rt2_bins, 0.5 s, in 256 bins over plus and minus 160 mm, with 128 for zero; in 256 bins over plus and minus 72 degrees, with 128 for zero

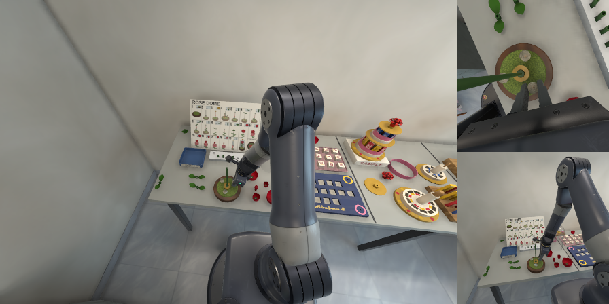R 414 169 62, 4 30 -95, 99 -12 1, 20. Base. Head 6 50. Camera 18 162 779, 63 6 -77, 10 -100 0

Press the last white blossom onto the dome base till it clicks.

0 128 128 123 128 128 128 218 128 128 128 128 128
